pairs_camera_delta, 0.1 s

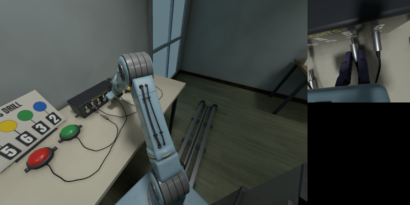R -286 -42 827, -51 41 76, 51 -57 64, 13. Base. Camera 557, 0 -76 -65

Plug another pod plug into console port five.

position x=-10 y=-4 z=+5 rotation rx=+0.2 ry=+0.0 rz=+0.3 grip=-13 | base forward=+0 left=+0 turn_left=+0.0
